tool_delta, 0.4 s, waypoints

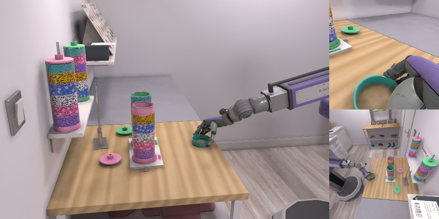R 173 587 1238, -47 85 -24, -50 -4 86, 86, tips 15 -3 122, 21 97 121, 4 99 123, -13 99 120, -29 97 101. Base. Camera 611, 0 34 94, 100 0 0

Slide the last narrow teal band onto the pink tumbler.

R500500500500500500480t500518501i499492502m500492501r500494500l501495502 B500500500
